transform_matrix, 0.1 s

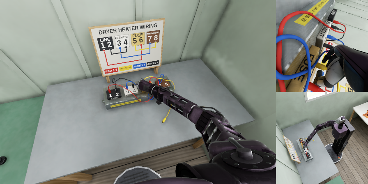R 628 -189 916, 88 -21 -43, 26 96 5, 12, tips 14 22 90, 14 57 92, 5 36 62, -8 34 55, -18 33 50. Base. Head -15 53. Camera 123 -22 1522, 58 -15 -80, -26 -97 0
matrix: -0.402 0.262 0.877 0.628 0.160 0.964 -0.214 -0.189 -0.902 0.054 -0.429 0.916; gripper: 0.012; thumb: 0.014 0.022 0.090; index: 0.014 0.057 0.092; middle: 0.005 0.036 0.062; ring: -0.008 0.034 0.055; little: -0.018 0.033 0.050
base: 0.000 0.000 0.000
head: -0.260 0.923

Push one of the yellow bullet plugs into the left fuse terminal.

matrix: -0.402 0.263 0.877 0.615 0.160 0.963 -0.215 -0.186 -0.901 0.054 -0.430 0.937; index: 0.014 0.057 0.091; middle: 0.006 0.036 0.063; little: -0.018 0.032 0.050
